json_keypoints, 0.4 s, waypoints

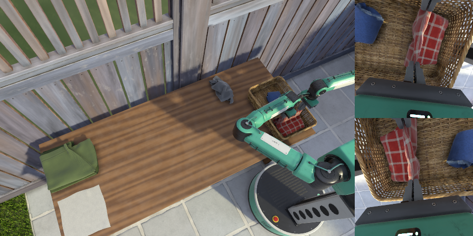R 466 -91 913, -9 15 -98, 100 0 -9, 2. L 470 40 913, -9 -14 -99, -100 0 9, 3. Base. Camera 136 956 2326, 39 -19 -90, -43 -90 1
{"right": {"points": [477.0, -108.8, 1031.1, 454.9, -91.2, 913.9, 476.9, -91.1, 911.9]}, "left": {"points": [480.0, 57.1, 1031.4, 458.1, 40.5, 914.0, 481.1, 40.5, 912.0]}, "base": [0.0, 0.0, 0.000]}

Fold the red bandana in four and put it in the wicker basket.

{"right": {"points": [485.4, -109.3, 1023.7, 461.9, -91.5, 906.8, 484.8, -91.6, 904.4]}, "left": {"points": [488.1, 57.7, 1024.4, 464.5, 41.0, 907.2, 490.1, 41.1, 904.9]}, "base": [0.1, 0.2, 0.000]}
